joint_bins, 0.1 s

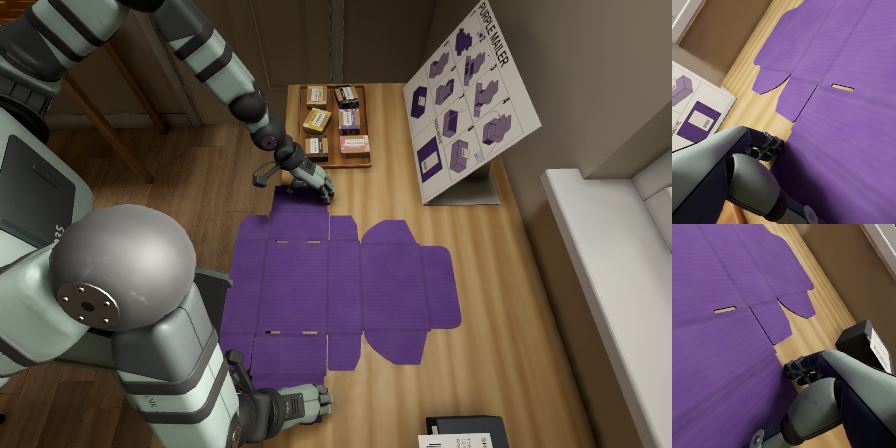R joints 120 -1 -37 127 -41 29 -18, 400 -328 799, -13 1 -99, 99 -9 -13, 81, tips 13 -11 103, 18 89 104, 4 88 106, -11 90 102. L joints 121 2 16 102 5 7 -23, 520 96 799, -13 6 -99, -89 43 14, 81, tips 13 11 103, 18 -89 104, 4 -88 106, -11 -90 102. Torso joints 686. Base. Camera 465 -352 1476, 13 46 -88, 96 -27 0

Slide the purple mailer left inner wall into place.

128 130 128 133 126 131 122 255 128 128 128 128 128 128 128 128 128 128 128 128 130 129 127 134 128 132 128 255 128 128 128 128 128 128 128 128 128 128 128 128 128 128 128 128
